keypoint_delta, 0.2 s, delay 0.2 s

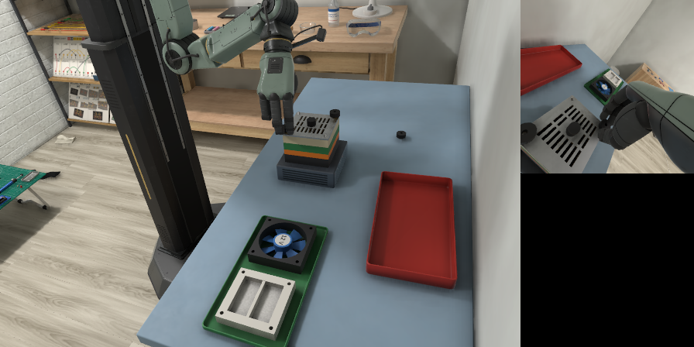R 8 470 817, 0 100 -1, -21 -1 -98, 16, tips 19 38 148, 30 74 150, 8 73 150, -13 49 78. Camera 623, -7 60 80, 99 12 0

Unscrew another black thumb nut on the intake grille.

R499500500486500485514500518t501517495i499491498m500491496r500500494
